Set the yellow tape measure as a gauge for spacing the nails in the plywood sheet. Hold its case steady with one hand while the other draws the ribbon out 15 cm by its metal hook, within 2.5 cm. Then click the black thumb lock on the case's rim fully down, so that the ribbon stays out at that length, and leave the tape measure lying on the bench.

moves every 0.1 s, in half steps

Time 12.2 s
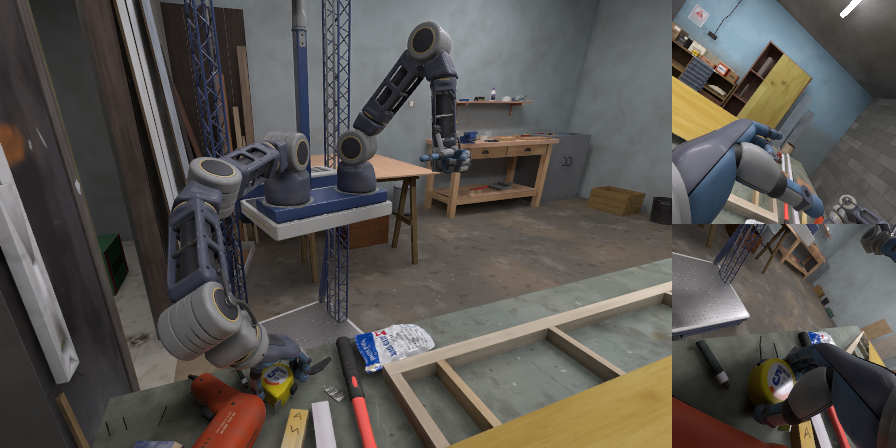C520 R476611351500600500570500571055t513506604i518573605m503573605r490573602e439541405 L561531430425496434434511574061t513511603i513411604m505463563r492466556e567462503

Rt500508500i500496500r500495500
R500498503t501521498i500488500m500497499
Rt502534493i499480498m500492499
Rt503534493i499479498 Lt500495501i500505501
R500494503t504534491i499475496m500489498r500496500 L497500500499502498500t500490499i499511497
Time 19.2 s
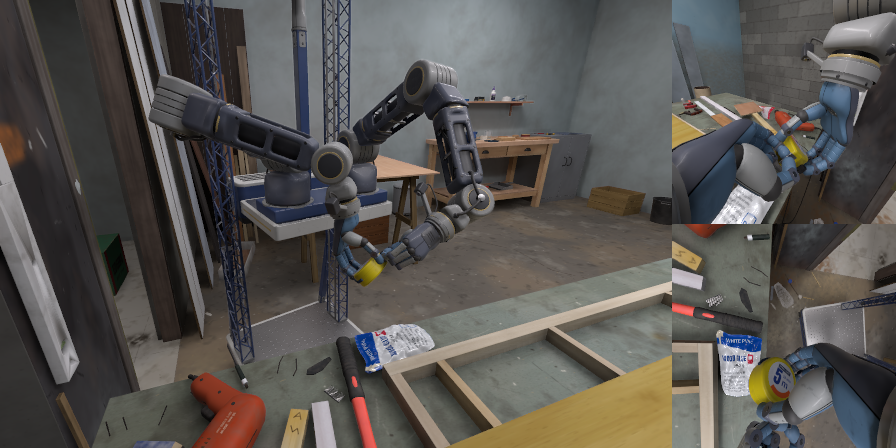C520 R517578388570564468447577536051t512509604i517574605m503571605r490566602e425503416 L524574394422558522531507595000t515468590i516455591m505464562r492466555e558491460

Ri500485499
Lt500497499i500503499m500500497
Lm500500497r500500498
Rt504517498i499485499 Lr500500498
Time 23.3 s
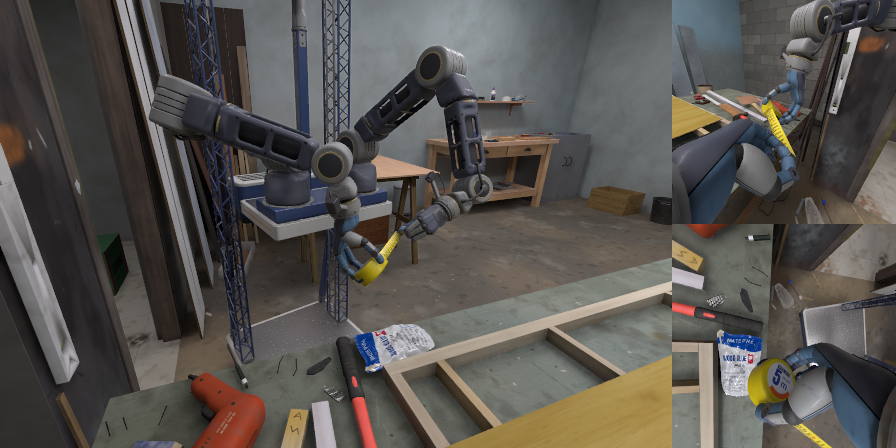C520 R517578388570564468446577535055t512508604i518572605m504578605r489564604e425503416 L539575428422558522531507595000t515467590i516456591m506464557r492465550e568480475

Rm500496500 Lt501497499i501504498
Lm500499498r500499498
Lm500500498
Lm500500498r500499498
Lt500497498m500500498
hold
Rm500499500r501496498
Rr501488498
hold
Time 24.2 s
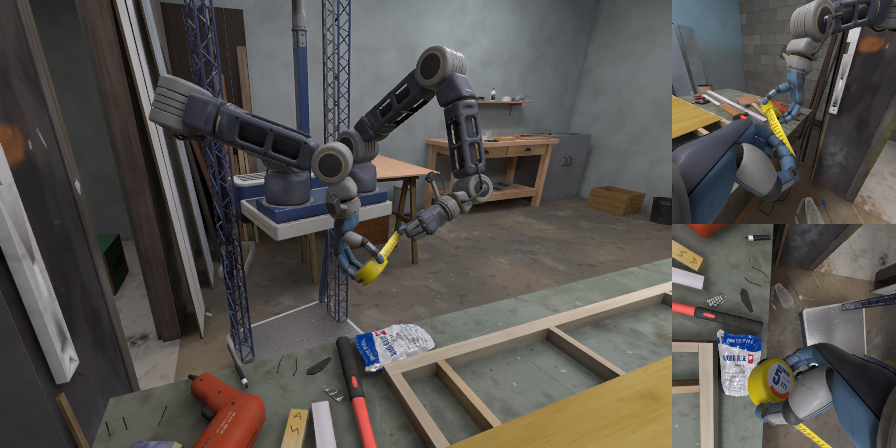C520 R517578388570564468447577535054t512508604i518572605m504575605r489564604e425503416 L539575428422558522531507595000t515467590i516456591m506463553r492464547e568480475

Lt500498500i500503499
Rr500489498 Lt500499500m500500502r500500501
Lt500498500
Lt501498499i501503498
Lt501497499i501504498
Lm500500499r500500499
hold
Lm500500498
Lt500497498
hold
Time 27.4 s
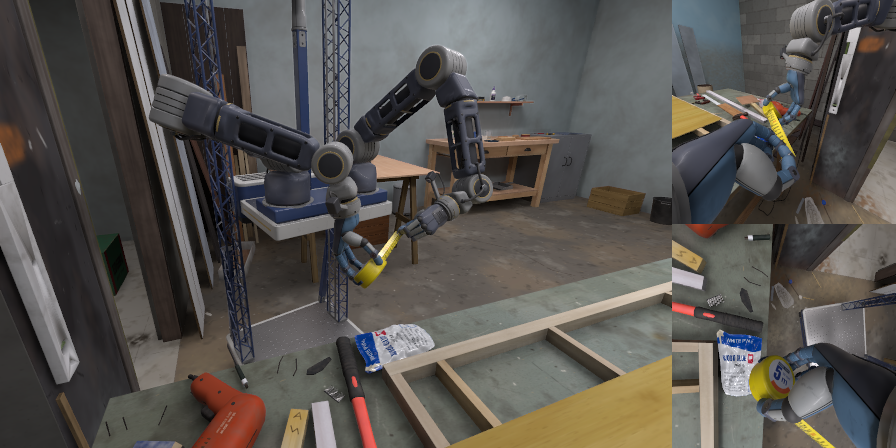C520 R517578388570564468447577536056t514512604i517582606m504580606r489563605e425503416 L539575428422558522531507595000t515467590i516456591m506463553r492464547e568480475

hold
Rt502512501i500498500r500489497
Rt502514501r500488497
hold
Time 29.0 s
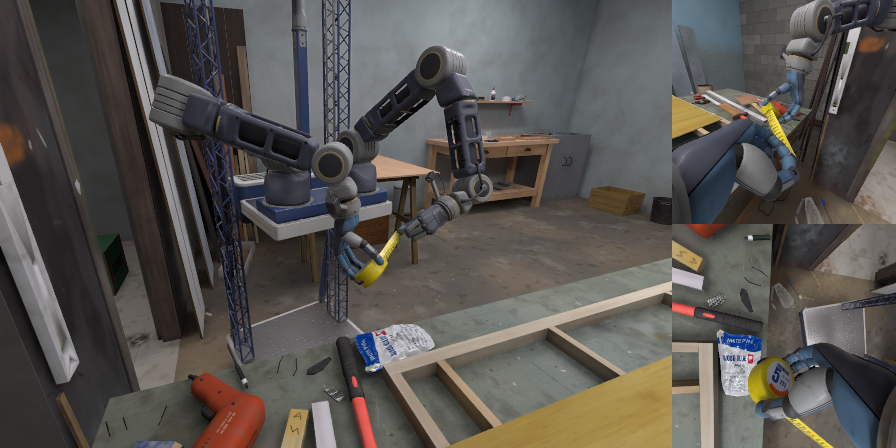C520 R517578388570564468447577536051t513510606i518576606m502572608r488562604e425503416 L539575428422558522531507595000t515467590i516456591m506463553r492464547e568480475

hold
Ri499496500m500492499
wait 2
Lt500499500i500502499
Lt500501500i500501500
Lt500502500i500498500
Lt500505500i500496500
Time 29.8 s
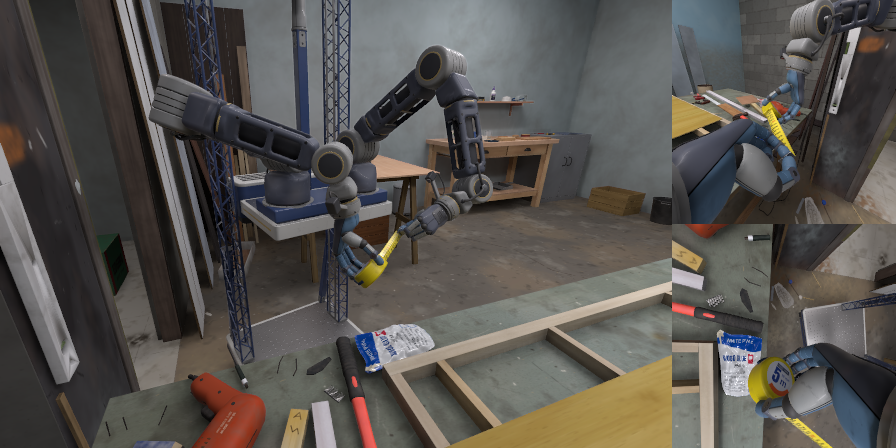C520 R517578388570564468447577536051t514511606i518576606m501571608r488562604e425503416 L539575428422558522531507595000t515468590i516454592m506463553r492464547e568480475

Lt500506500i499492500m500501502r500501502
Li499493499m500500505r500501504
Li499494500m500500506r500502505
Li500498500m500500505r500501505
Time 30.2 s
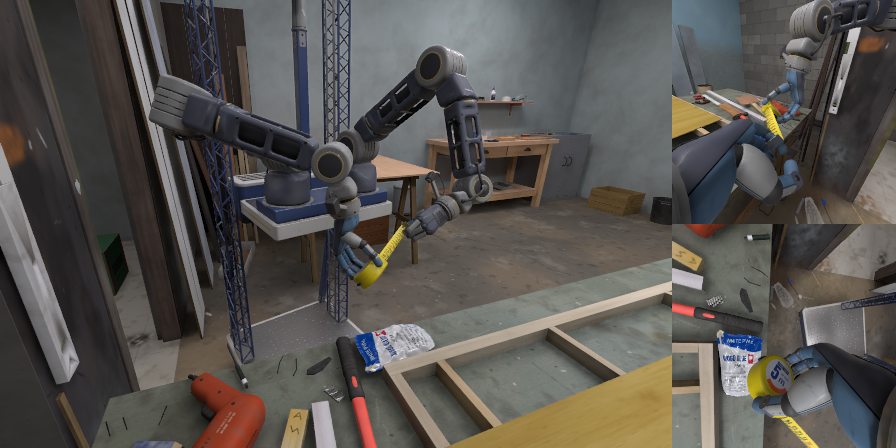C520 R517578388570564468447577536050t519511606i517577605m500570608r489559604e425503416 L539575428422558522531507595006t515473590i515446591m506463558r492466552e568480475

Lt499501501i500500501m500500505r500501504
Li500501500
Li500501500
Lr500500501
hold
Lt500503500i499497500
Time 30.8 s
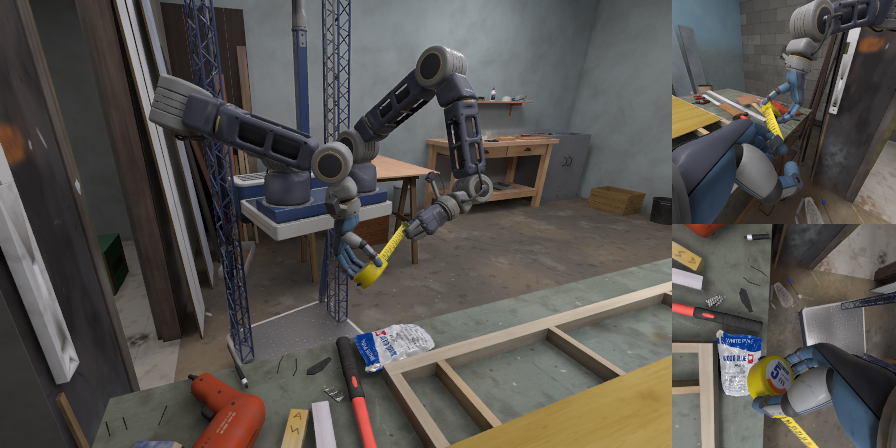C520 R517578388570564468447577536050t519511606i517577605m500570608r489559604e425503416 L539575428422558522531507595007t514474591i515447592m506463562r492466555e568480475

hold
hold
Li500499500
L503494497
L512486493
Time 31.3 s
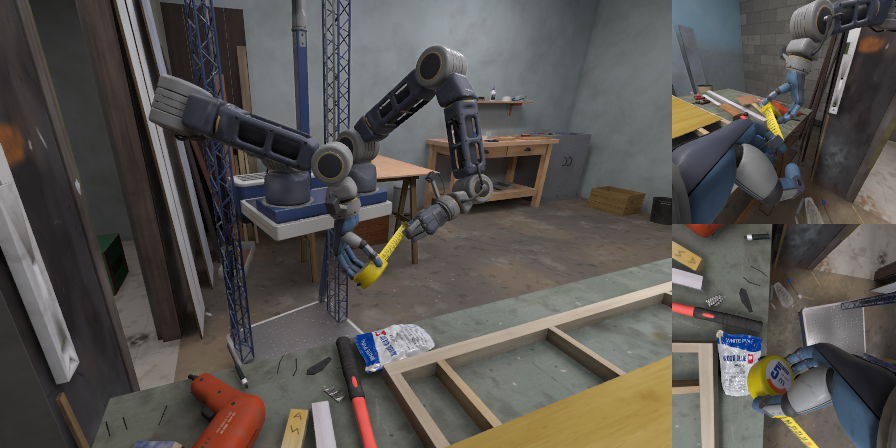C520 R517578388570564468447577536050t519511606i517577605m500570608r489559604e425503416 L539575428422558522531507595011t514477591i514444592m506463562r492466555e568480475

L520478487
L526472481
R497498500498500501500 L532468482
R496498498498500504500 L537464488
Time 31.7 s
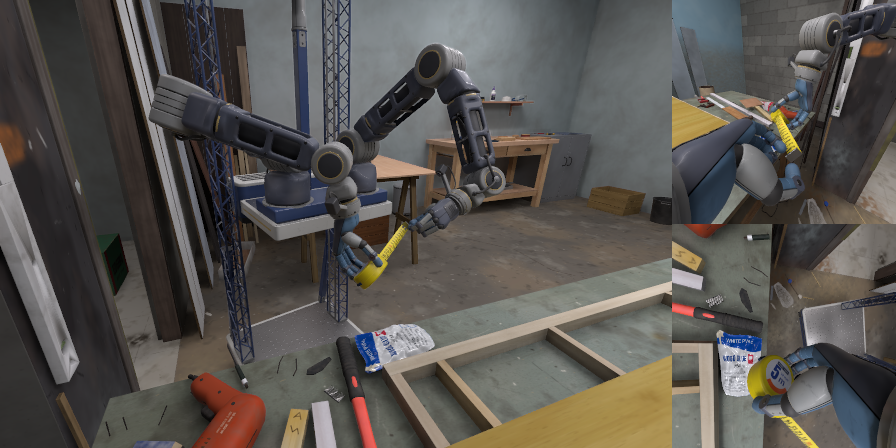C520 R516578388570564467447577536050t519511606i517577605m500570608r489559604e425503416 L545569424422558522531507595011t514477591i514444592m506463562r492466555e568479476

R487502490499500511500e509500495 L538458503
R474508477496498521500 L539454517
R462514466498496530500 L541452529
R454516455503496536500 L539454533
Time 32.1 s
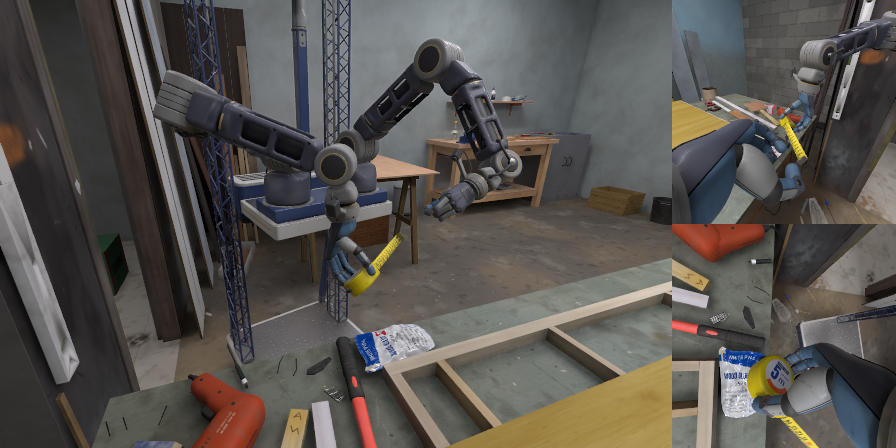C520 R511580383560573468435568534050t519511606i517577605m500570608r489559604e428501415 L554560426422559521531507595011t514477591i514444592m506463562r492466555e568475481

R447518450507496538500 L530462527
R446520449512498537500e536514481 L519476518
R447520447515498534500 L508488509
R446520446516498533500 L501496504
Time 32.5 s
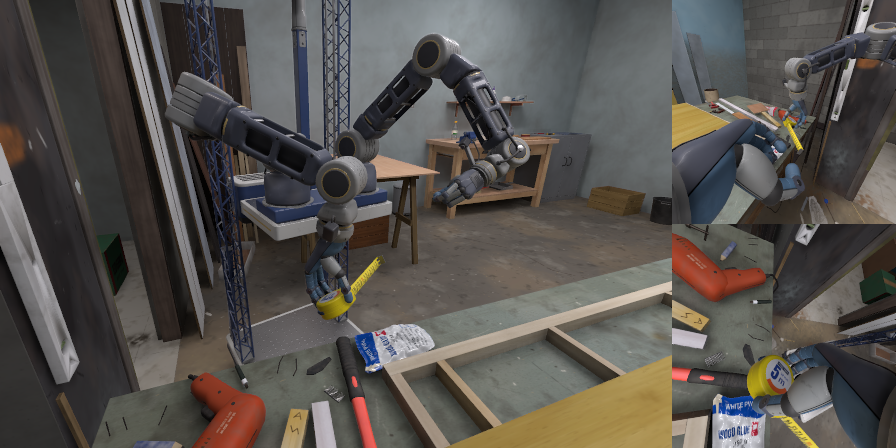C520 R499586372538589476419545537050t519511606i517577605m500570608r489559604e436503411 L559555430422559522531507595011t514477591i514444592m506463562r492466555e567472485

R446520446516498533500
R446522446516498533500
R447524447515498534500
R449524449514498533500
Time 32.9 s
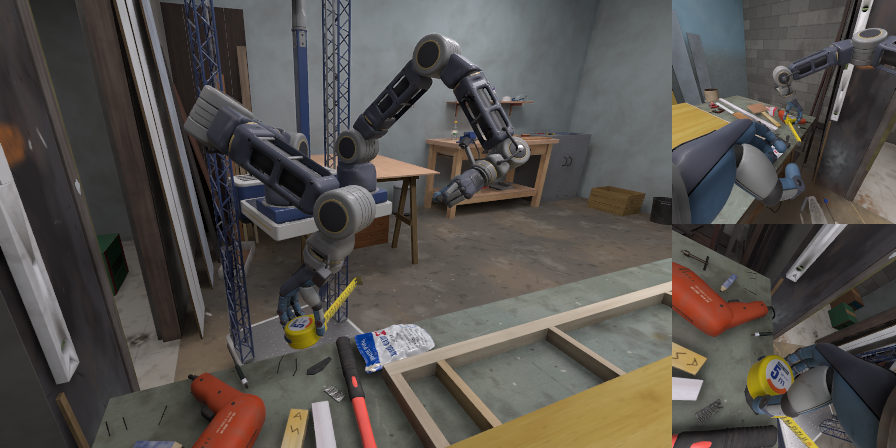C520 R486591360515598489410518540050t519511606i517577605m500570608r489559604e447510406 L559555430422558522531507595011t514477591i514444592m506463562r492466555e568472485

R456528455513498528500 L500498503
R465536466510500522500
R478542479504500515500e528552487
R490548490501498507500
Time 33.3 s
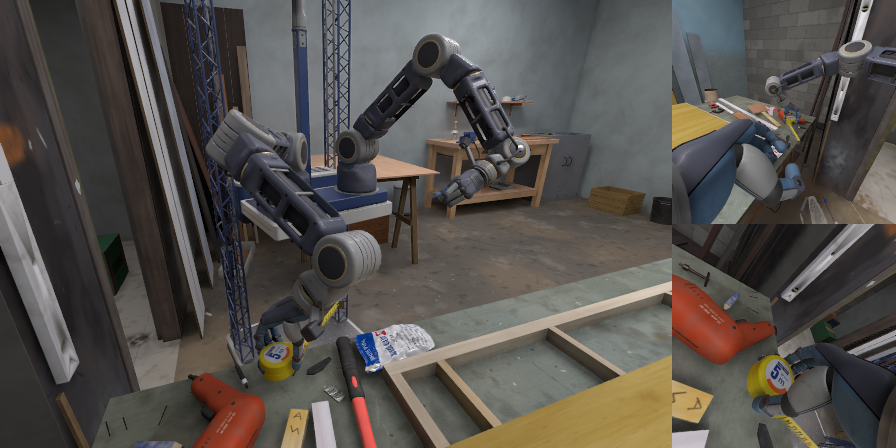C520 R478600352498600497408499540050t519511606i517577605m500570608r489559604e456521402 L559555430422558522531507595011t514477591i514444592m506463562r492466555e567472485

R496548498
R498540501
R500528503
R500516503
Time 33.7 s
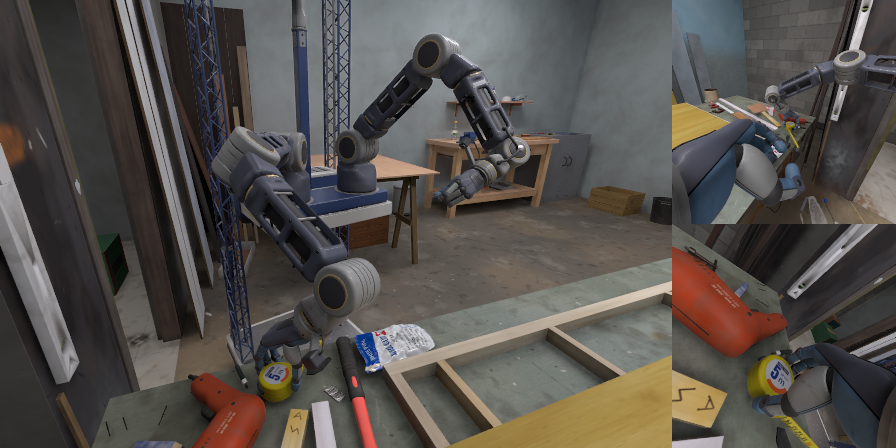C520 R478609352497600497408498539050t519511606i517577605m500570608r489559604e458527402 L559555430422558522531507595011t514477591i514444592m506463562r492466555e568472485

R498510501
R498504501
hold
hold
R500498503t499508499i500498500m501497499r500497499
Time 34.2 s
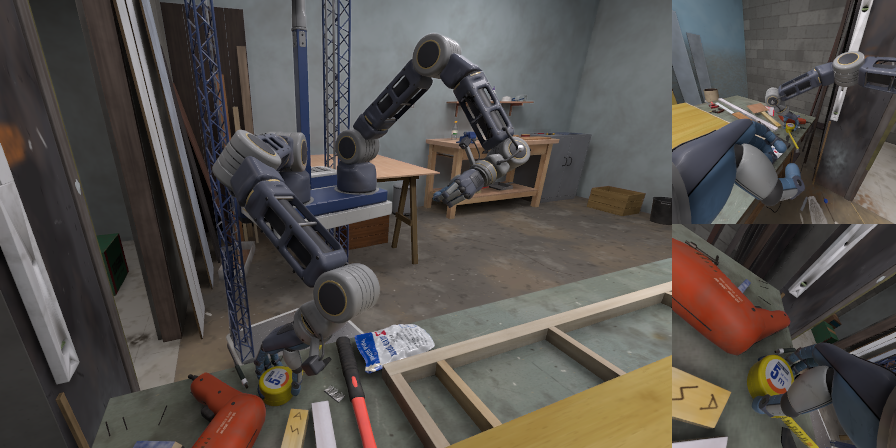C520 R478611352497600497408498539050t519511606i517577605m500570608r489559604e458528401 L559555430422558522531507595011t514477591i514444592m506463562r492466555e568472485

Rt499500500i500500501m500499500r500500501
Rt500498500i500502500m500502500r500502500
Rt500496501i500504500m500505500r500505500
Rt500496501i500505500m500505500
Ri500501500m500505500r500505499
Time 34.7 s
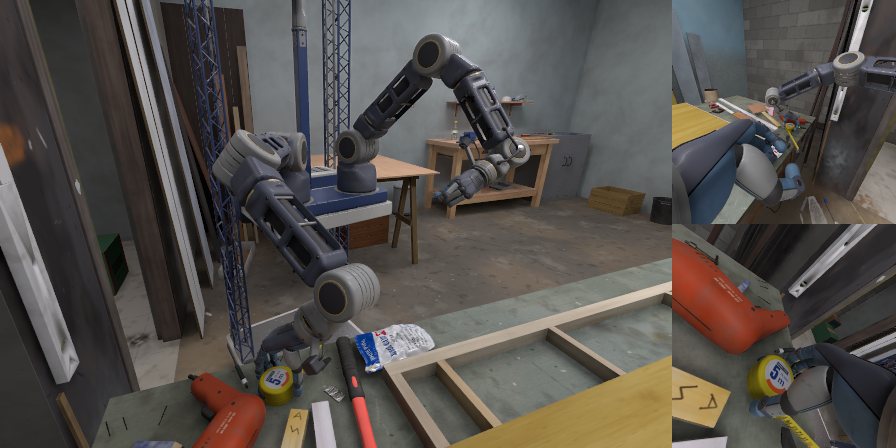C520 R478611352497600497408498539059t519506607i517581606m500574608r488563604e458528401 L559555430422558522531507595011t514477591i514444592m506463562r492466555e568472485

Rt497497499i500499500m501510498r501510499
Rt495496498m502507498r501517499
Rt495495498m502504498r501516499
Rt496495498m502500499r500509499
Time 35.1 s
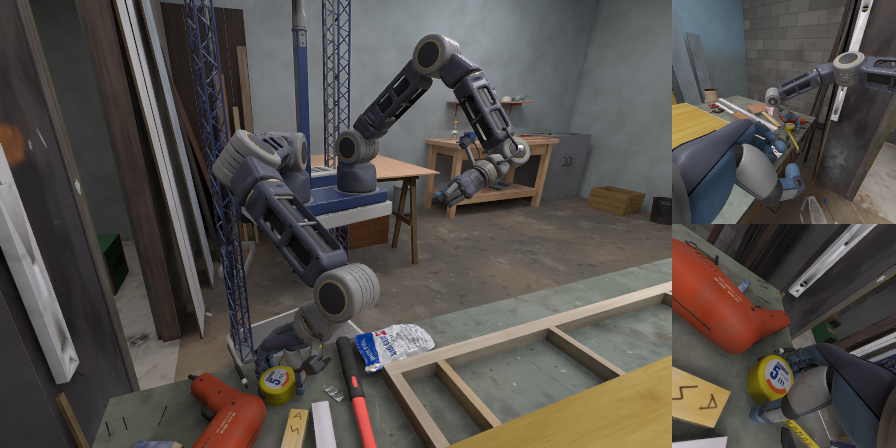C520 R478611352497600497408498539066t515502606i517580606m502582606r489578603e458528401 L559555430422558522531507595011t514477591i514444592m506463562r492466555e568472485

Rt498496499r500503499
Rm501499500
hold
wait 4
R498496501
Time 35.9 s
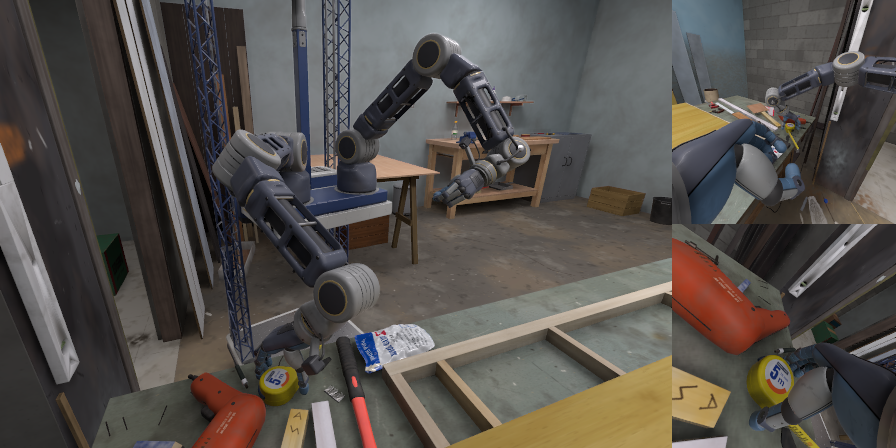C520 R478611352497600497408498539070t513498605i517580606m503581605r489581602e458528401 L559555430422558522531507595011t514477591i514444592m506463562r492466555e568472485

R498488501
R498478501
R500472503500504500500
R498466504502512499500
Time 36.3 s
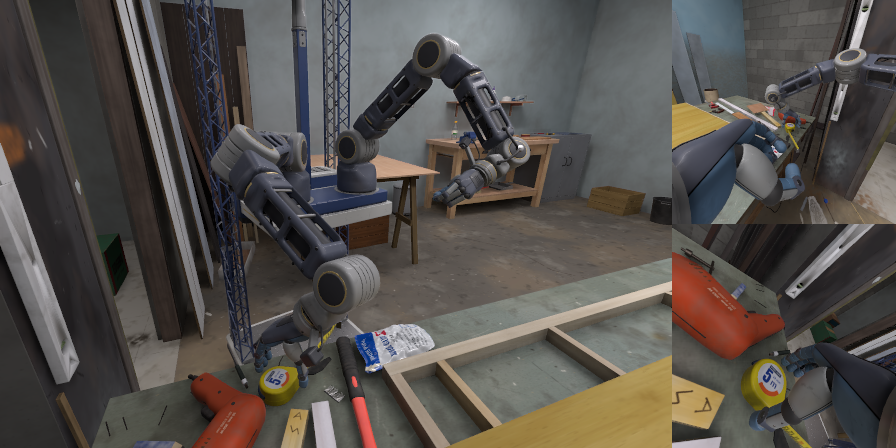C520 R478606352497600497409498542070t513498605i517580606m503581605r489581602e458526402 L559555430422558522531507595011t514477591i514444592m506463562r492466555e568472485

R497466503502524499500
R500472503502540496500
R501480504502554496500
R499486506502566496500
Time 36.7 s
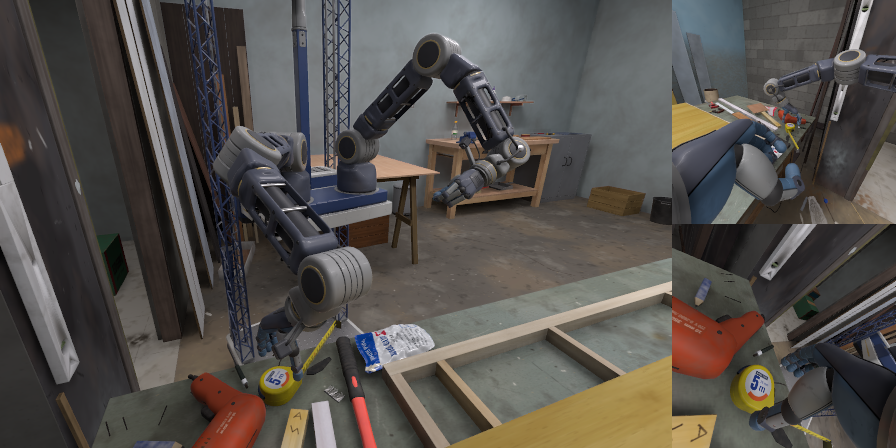C520 R477601352499600499428500569070t513498605i517580606m503581605r489581602e458527402 L559555430422558522531507595011t514477591i514444592m506463562r492466555e568472485

R502490506500572497500
R504490505500572497500
R502490506502572499500
R499492506500574500500
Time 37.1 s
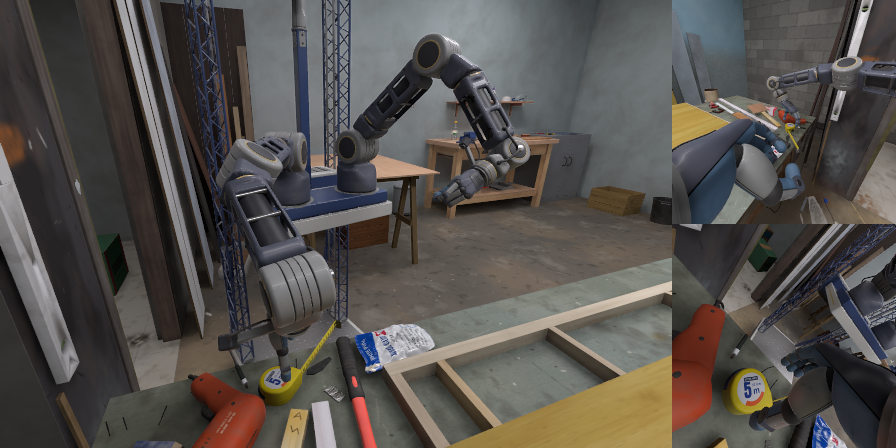C520 R478599353500600500476500597070t513498605i517580606m503581605r489581602e459532401 L559555430422558522531507595011t514477591i514444592m506463562r492466555e568472485

R501492504500574500500
R501494504500572500500
R502494506500572500500
R502494506500574500500
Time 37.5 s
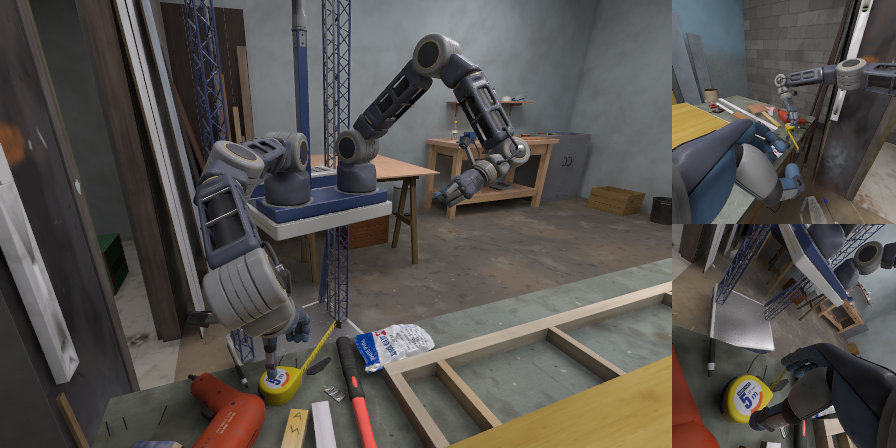C520 R479598354500600500531500595070t513498605i517580606m503581605r489581602e450533402 L559555430422558522531507595011t514477591i514444592m506463562r492466555e568472485

R502496506500574500500
R502498506500574500500e418488522
R502498506499574498500
R501498504499572498500e414498531
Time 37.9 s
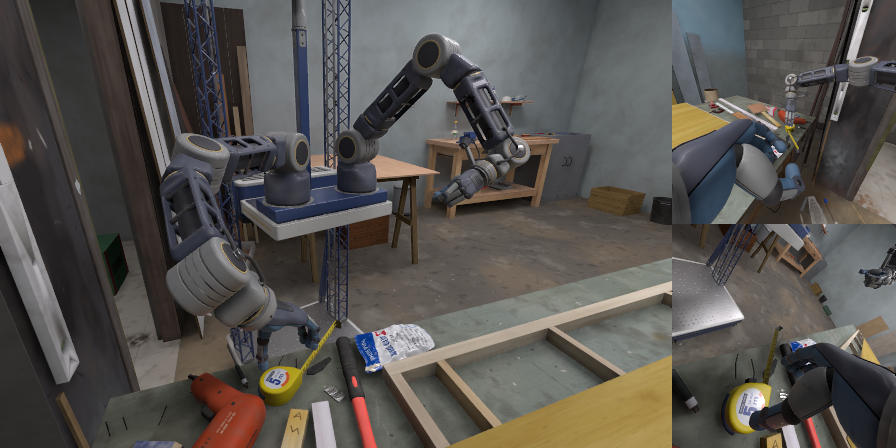C520 R479598355500600500577500564070t513498605i517580606m503581605r489581602e433529406 L559554430422558522531507595011t514477591i514444592m506463562r492466555e568472485

R501500504500572500500
R502502506500574500500
R502502506500574500500
R502502506499574498500e444478535
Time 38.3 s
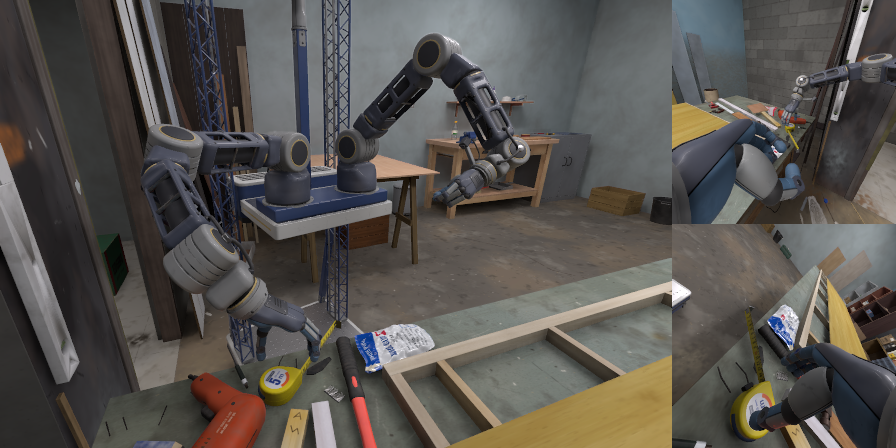C520 R480599355499600500599501514070t513498605i517580606m503581605r489581602e417525414 L559555430422558522531507595011t514477591i514444592m506463562r492466555e568472484

R501504504499574498500
R501504504500572497500
R501502504502566499500
R501502504500556500500
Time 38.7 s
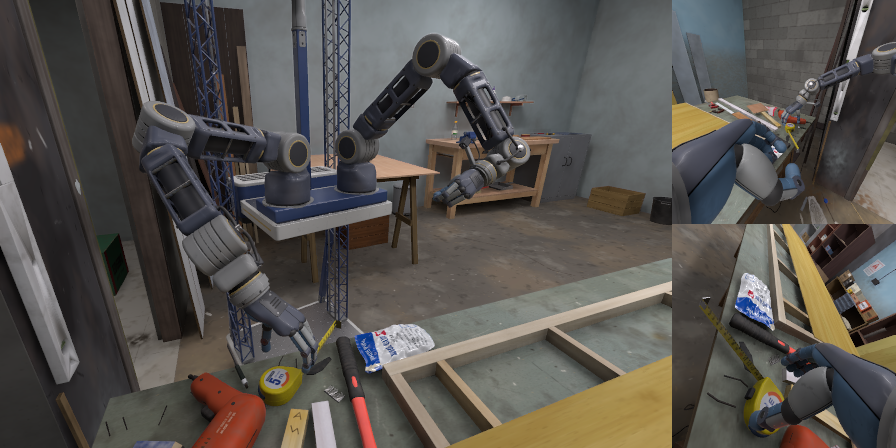C520 R480600356500600501593500463070t513498605i517580606m503581605r489581602e412515419 L559554430422558522531507595011t514477591i514444592m506463562r492466555e568472485

R503500503497540500500
R501500502499524498500
R500498500500512500500
hold
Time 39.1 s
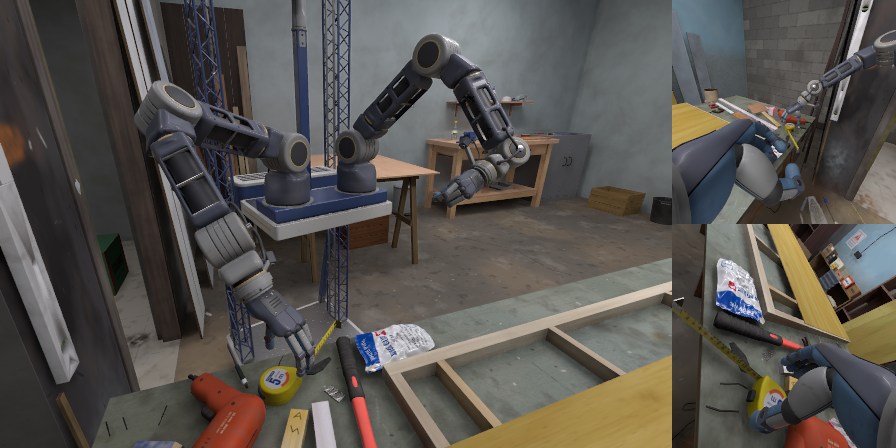C520 R480601356500600500585500448070t513498605i517580606m503581605r489581602e416506419 L559555430422558522531507595011t514477591i514444592m506463562r492466555e568472485

R500498503
hold
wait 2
R500502500t500505500i501497500m500495500r500495500
R503508500
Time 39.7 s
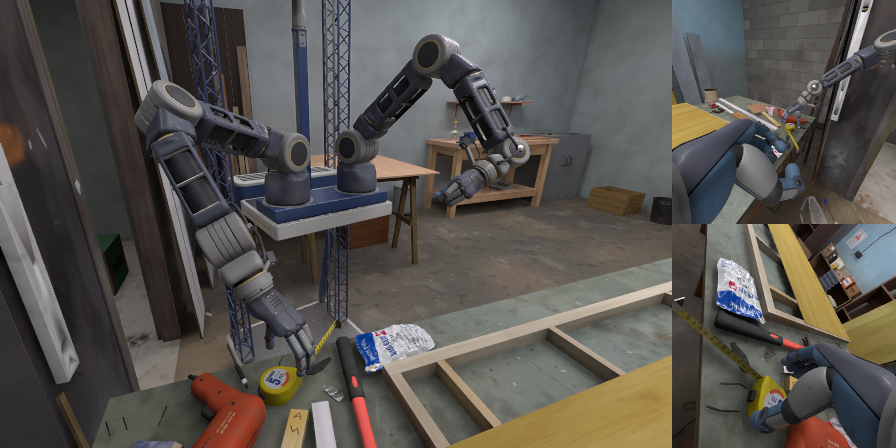C520 R480601356500600500586500448068t513499605i517579606m503580605r489580602e416506419 L559555431422558522531507595011t514477591i514444592m506463562r492466555e568472485

R503516500500498500500i500497500m500495500r500495500
R503524500t499504500i500497500m500496500r500496500
R501528502i500497500
R500528500t499500500i500501500m500499500
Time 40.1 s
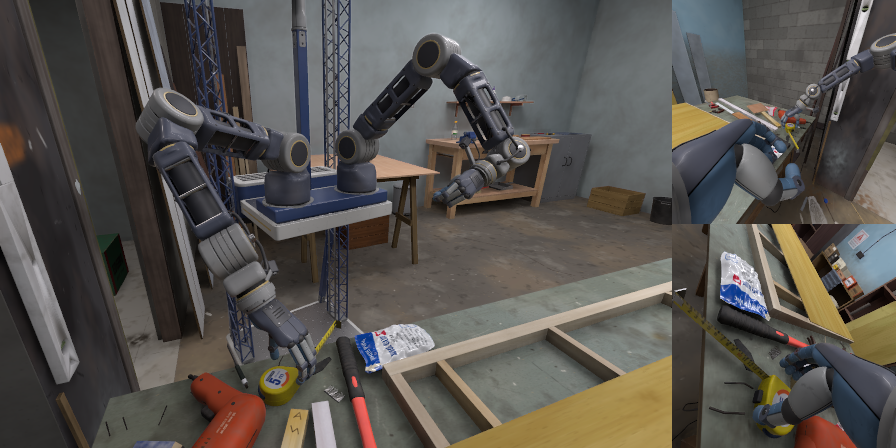C520 R481606356500600500586500449058t513505605i518575606m503574605r489574602e417510417 L559555430422558522531507595011t514477591i514444592m506463562r492466555e568472485

R498524501t500508500i500497500m500497500
R500520503t500501500i500498500m500499500
R501512502t501509500i500495500m500497500
R500506500t500497500i500499500m500501500
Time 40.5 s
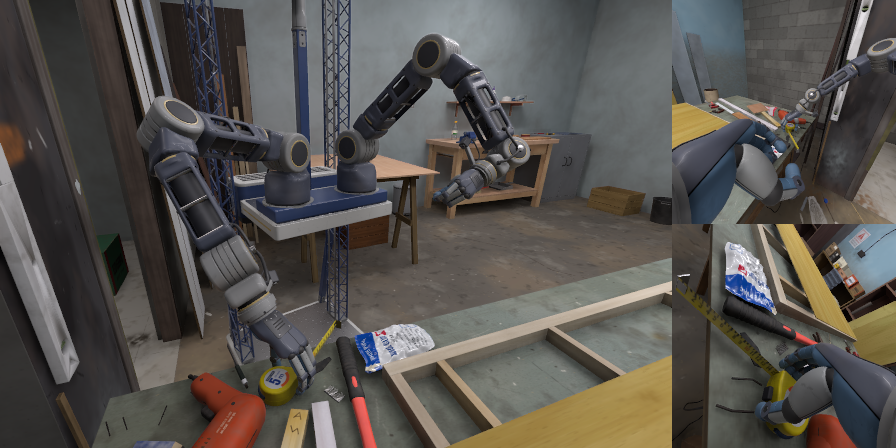C520 R481611356500600500586500449051t513509605i518573606m503572605r489574602e417513416 L559555430422558522531507595011t514477591i514444592m506463562r492466555e568472485

hold
hold
R500498503
hold
Rt500504500i500496500m500494500r500494500
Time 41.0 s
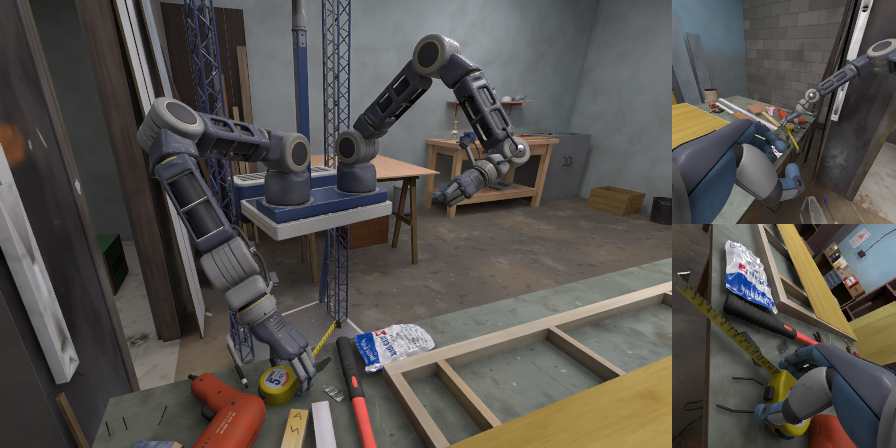C520 R481612356500600500586500449054t512506605i518572606m503573605r489574602e417514416 L559555430422558522531507595011t514477591i514444592m506463562r492466555e568472485

Rt500510500i500490500m500488500r500488500
Rt500510500i500489500m500488500r500488500
Rt500510500i500488500m500487500r500488500
Rt500498500i500493500m500500499r500501500
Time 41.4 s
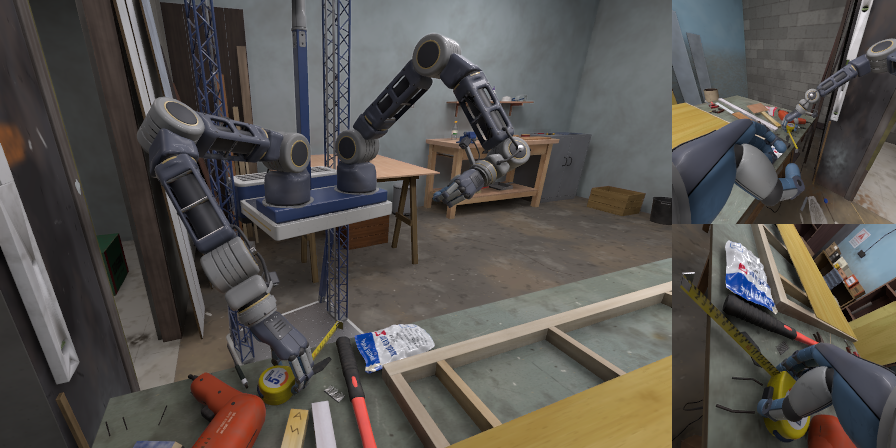C520 R481611356500600500586500449037t513511605i518561606m503561606r489562603e417514416 L559555430422558522531507595011t514477591i514444592m506463562r492466555e568472485

Rt500505499i500496499m500498499r500499499
Rt501520496i500491497m500496498r500497499
Rt503534490i499484495m500490497
Rt503536488i499481494m500489497r501495499
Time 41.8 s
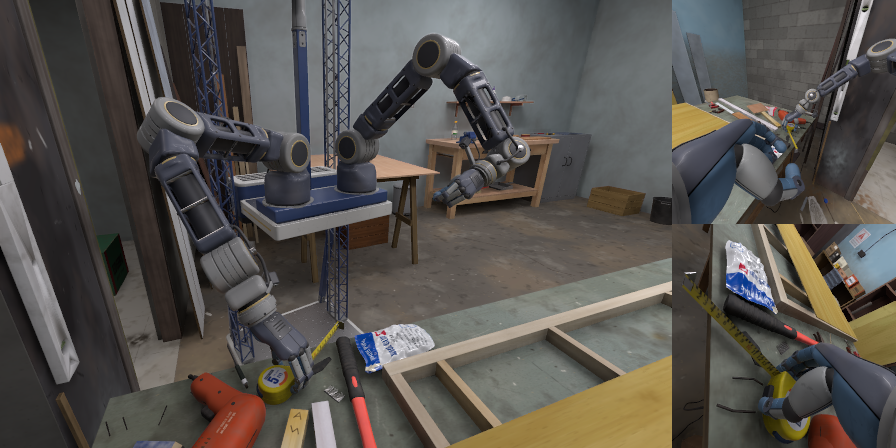C520 R481612356500600500586500449033t513515604i517560605m503561605r489562602e417514416 L559555430422558522531507595011t514477591i514444592m506463562r492466555e568472485

Rt503535487i499479493m501487496r501494499
Rt502534488i500478493
Rm501487496
hold
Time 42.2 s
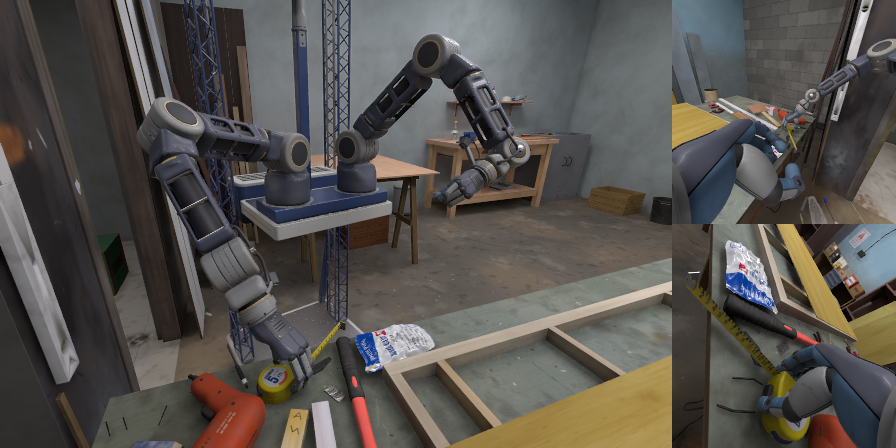C520 R481612356500600500586500449033t514515605i518559605m504560605r490561602e417514416 L559555430422558522531507595011t514477591i514444592m506463562r492466555e568472485

Rt500524493i499485496m500491498r500497499 Lt499506500i499495500
Rt500509499i499495499m500497499r500499500 Lt498516503i498483504
Rt500499500i500501500m500501500r500501500 Lt499517509i498477512
Rt500498500i500504500m500504500r500503500 Lt499519512i499478512
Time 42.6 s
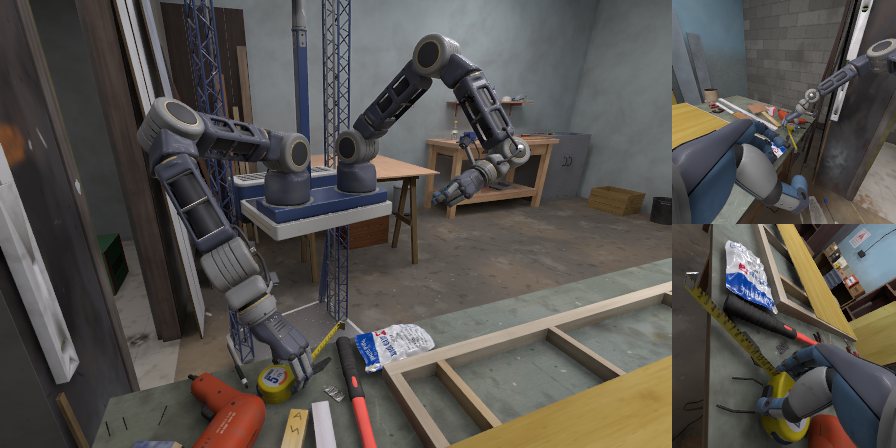C520 R481612356500600500586500449036t514512605i518560605m503561605r490562602e417514416 L559555430422558522531507595036t513492597i512424601m506463562r492466555e568472485

Rt500496500i500505500m500505500r500505500 Lt501515510
Rt499486499i500518499m500517499r500514500
Rt499478499i500520500m500520500r500518500 Lt500504502
Rt499485499m500517500 Lt499502500
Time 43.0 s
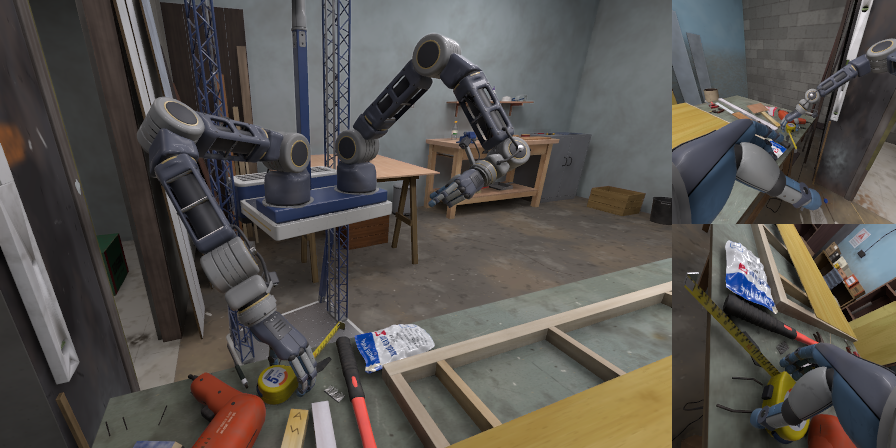C520 R481612356500600500586500449071t513496604i518579606m503579605r489578602e417514416 L559555430422558522531507595053t513505605i512416605m506463562r492466555e568472485

Rt499493500i500508500r500510500
Ri500503500r500505500
Rt500501501
hold
hold
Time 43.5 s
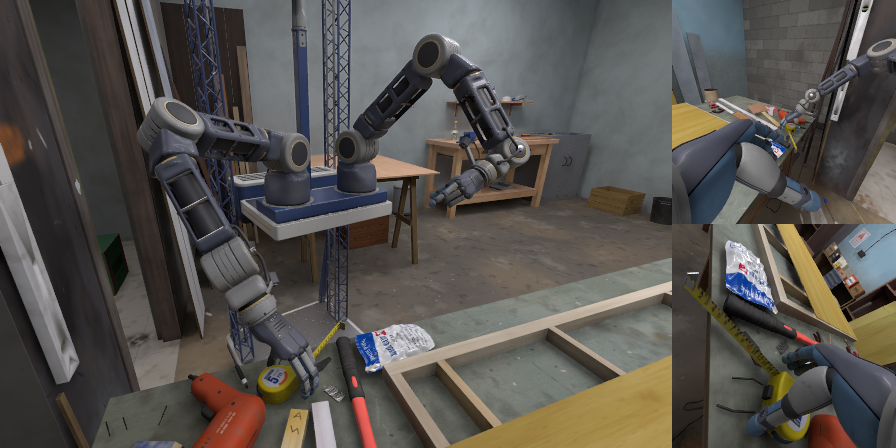C520 R481612356500600500586500449078t513494605i518584605m503584605r489585602e417514416 L559555430422558522531507595054t512506605i512416605m506463562r492466555e568472485

hold
R500494503
R500484503
R498472501
R498458501499500498500
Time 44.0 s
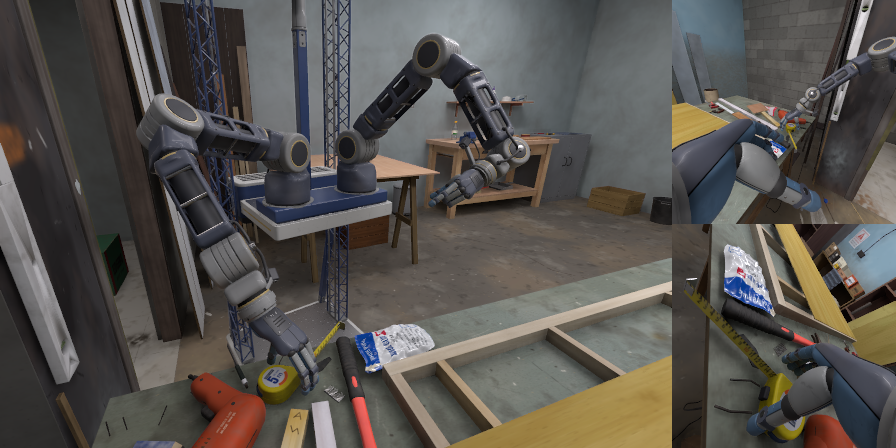C520 R481609356500600500586500449078t513494605i518584605m503584605r489585602e417512417 L559555430422558522531507595054t512506604i512416605m506463562r492466555e568472485

R501446502497502497500
R503438507492508491500
R506432511487514484500
R510428512482518478500
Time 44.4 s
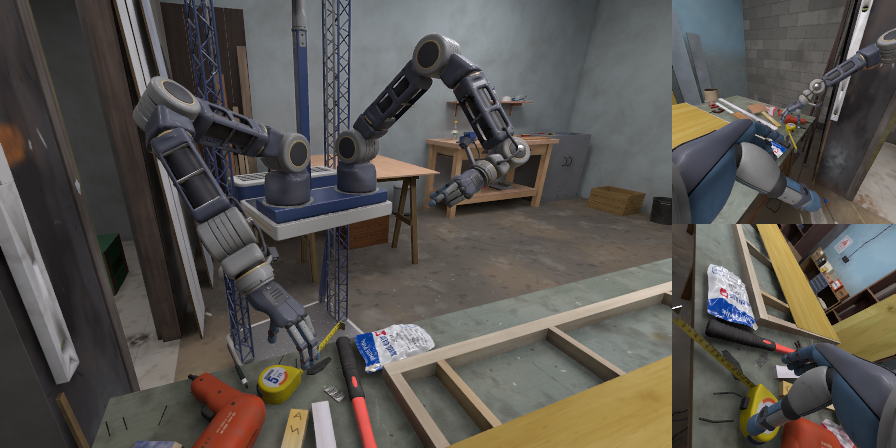C520 R482596357506600494583491444078t513494605i518584605m503585605r489585602e414503422 L559555430422558522531507595054t512506604i512416605m506463562r492466555e568472485

R513426516479522474500
R513430516480522472500
R511438514483520475500
R508456509486514483500
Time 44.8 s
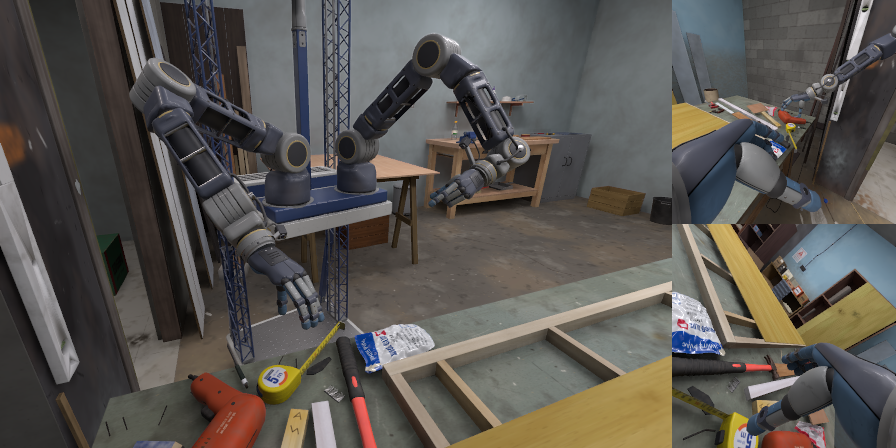C520 R485581359523595478569468435078t513494605i518584605m503585605r489585602e410494430 L559555430422558522531507595054t512506604i512416605m506463562r492466555e568472485

R503476507492508491500
R501490504
R500496503499500498500
hold
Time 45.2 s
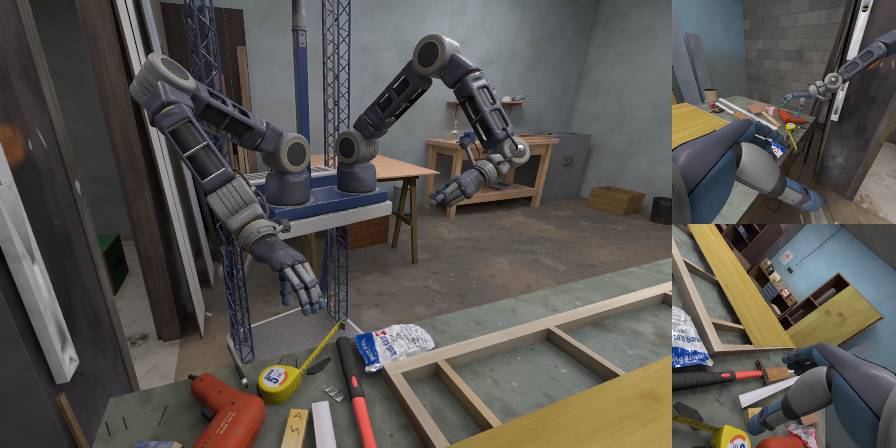C520 R486578360526593473565463434078t513494605i518584605m503585605r489585602e410493431 L559555430422558522531507595054t512506604i512416605m506463562r492466555e568472485

hold
hold
hold
hold
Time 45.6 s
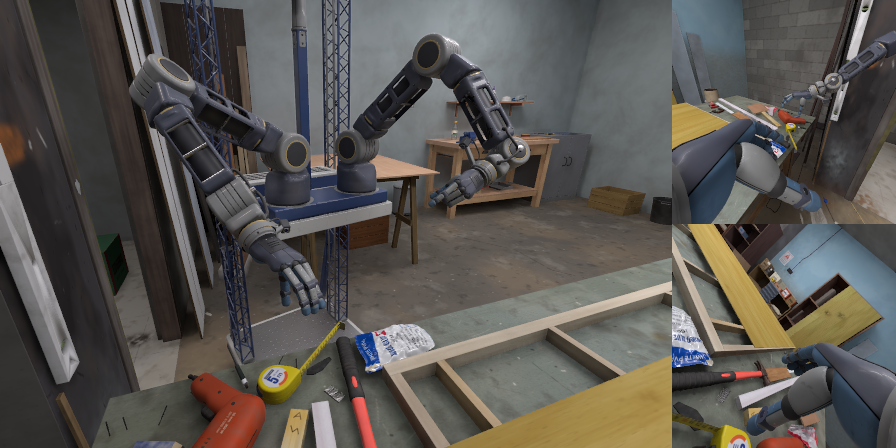C520 R486578360526593473565462434078t513494605i518584605m503585605r489585602e409493431 L559555430422558522531507595054t512506604i512416605m506463562r492466555e568472485

hold
hold
hold
hold
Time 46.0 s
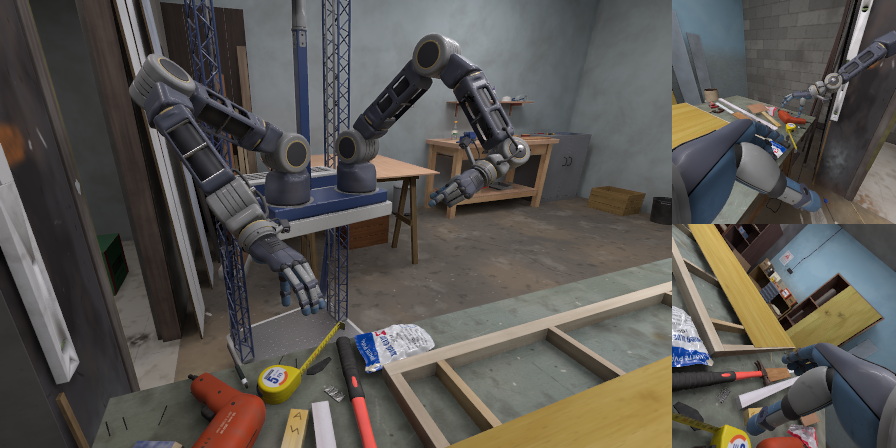C520 R486578360526593473565462434078t513494605i518584605m503585605r489585602e409493431 L559555430422558522531507595054t512506604i512416605m506463562r492466555e568472485

done
